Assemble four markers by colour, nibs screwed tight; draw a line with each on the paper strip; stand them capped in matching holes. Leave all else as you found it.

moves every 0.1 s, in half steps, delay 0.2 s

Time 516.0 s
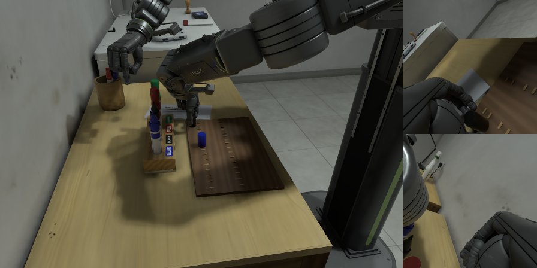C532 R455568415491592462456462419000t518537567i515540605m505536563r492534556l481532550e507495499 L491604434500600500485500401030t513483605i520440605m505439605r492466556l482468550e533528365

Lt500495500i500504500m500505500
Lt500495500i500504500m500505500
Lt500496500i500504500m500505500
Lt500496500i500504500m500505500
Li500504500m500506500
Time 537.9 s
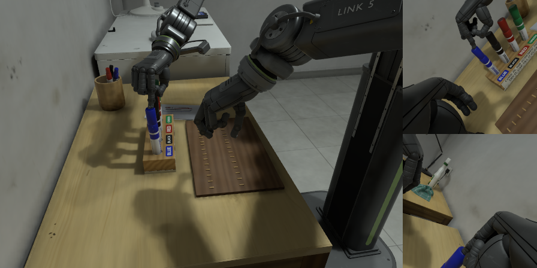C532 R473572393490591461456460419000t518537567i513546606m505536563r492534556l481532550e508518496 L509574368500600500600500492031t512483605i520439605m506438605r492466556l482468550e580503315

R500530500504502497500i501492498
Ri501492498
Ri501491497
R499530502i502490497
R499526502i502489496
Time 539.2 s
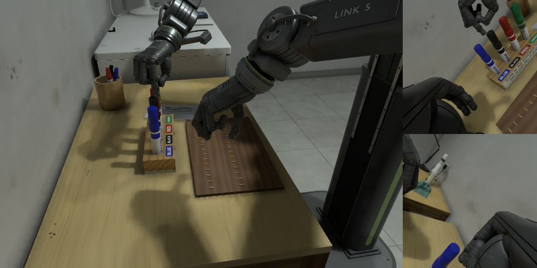C532 R474568401489593465451464420000t518537567i516532601m505536563r492534556l481532550e508516503 L508575367500600501600500492031t512483605i520439605m506438605r492466556l482468550e581503314

R527510649521534490500
R528514651521534490500
R530516652519532489500
R530518652517532489500e556482596
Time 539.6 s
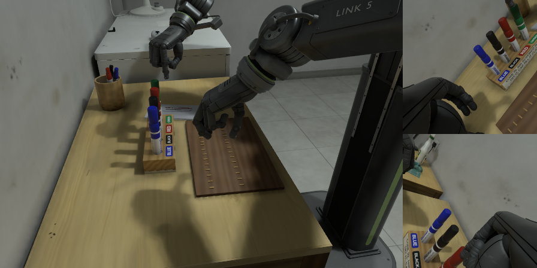C532 R477567422487596476437473427000t518537567i515539604m505536563r492534556l481532550e513514521 L508574368499600500600501492031t512483605i520439605m506438605r492466556l482468550e580503314

R528518651518532487500
R526520651517534484500
R525520648517534484500
R526520639515532483500
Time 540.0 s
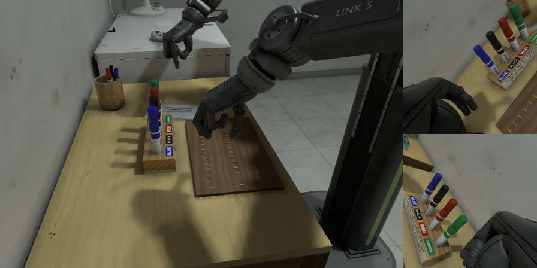C532 R482571451490599489422486440000t518537567i515540605m505536563r492534556l481532550e523512539 L508574368500600500600501492031t512483605i520439605m506438605r492466556l482468550e580503314

R525518623512528486500
R520514598510522489500
R514510570
R509506540505506496500
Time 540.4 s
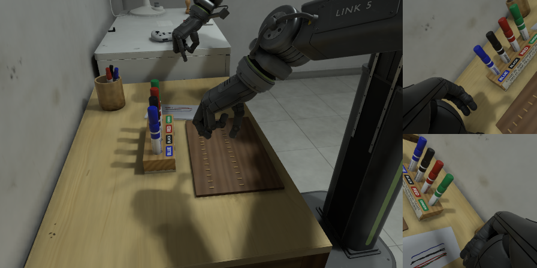C532 R486574473498600498411497454000t518537567i515540605m505536563r492534556l481532550e535510552 L508574368500600500600501492031t512483605i520439605m506438605r492466556l482468550e580503314

R505504521
hold
hold
hold
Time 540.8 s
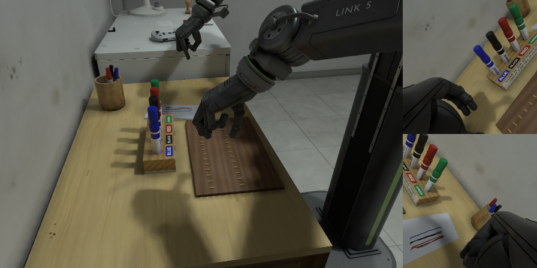C532 R488575481500600500409500458000t518537567i515540605m505536563r492534556l481532550e540509556 L508574368500600500600500492031t512483605i520439605m506438605r492466556l482468550e580503315

hold
hold
R501498498e495494497
R502500496
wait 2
R502498501
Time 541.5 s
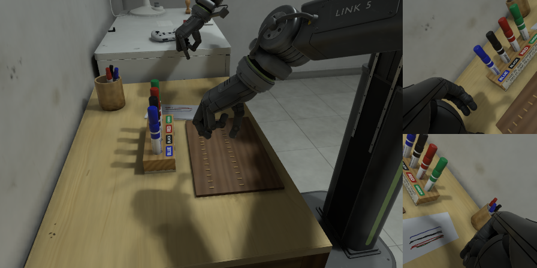C532 R488575481500600500409500458000t518537567i515540605m505536563r492534556l481532550e540509556 L508574368500600500600501492031t512483605i520439605m506438605r492466556l482468550e580503315

R502498501
hold
hold
hold
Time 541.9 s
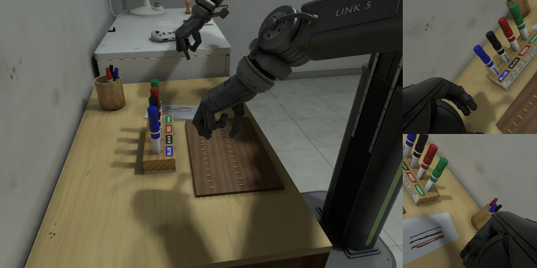C532 R488575480500600500409500458000t518537567i515540605m505536563r492534556l481532550e540508556 L508574368500600500600500492031t512483605i520439605m506438605r492466556l482468550e580503315

hold
hold
hold
hold
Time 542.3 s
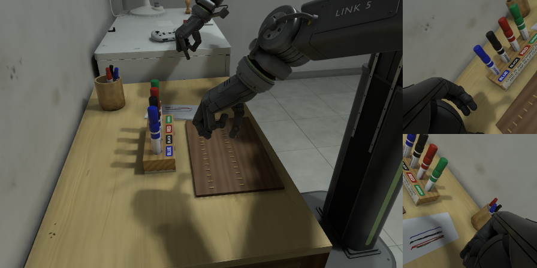C532 R488575480500600500409500458000t518537567i515540605m505536563r492534556l481532550e540508556 L508574368500600500600500492031t512483605i520439605m506438605r492466556l482468550e580503315

done
